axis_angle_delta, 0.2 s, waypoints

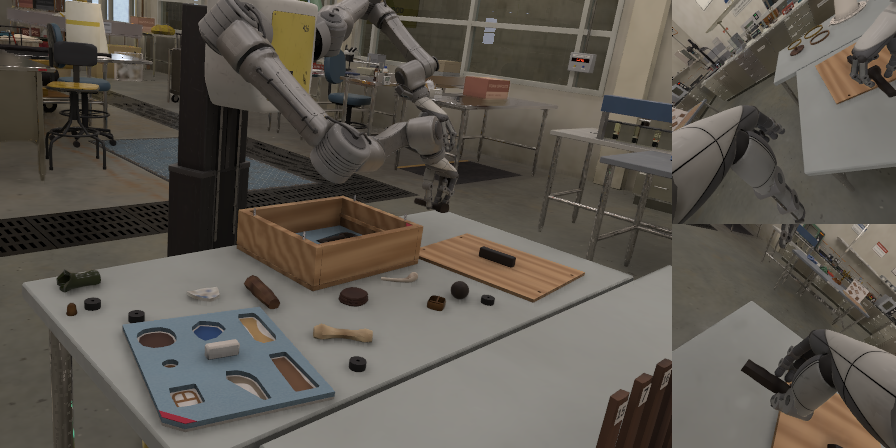R 500 205 99, 0 -2 -100, 38 93 -1, 26, tips 15 27 134, 26 68 136, 6 70 135, -11 47 60. L 378 484 214, 0 0 -100, -100 0 0, 104, tips 9 10 133, 25 -112 135, 6 -113 135, -11 -113 131. Base. Camera 951 -1424 529, -40 87 -30, 89 44 10

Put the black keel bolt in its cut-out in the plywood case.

right position: -0.6 -4.0 3.6; rotation: -0.25 0.08 0.96 12.3; gripper: 1.1; thumb: 0.4 4.2 -1.7; index: -0.4 -2.2 -0.8; middle: 0.0 -2.0 -0.9; ring: 0.0 -0.1 0.0
left position: 0.0 0.0 0.0
base: 0.0 0.0 0.0
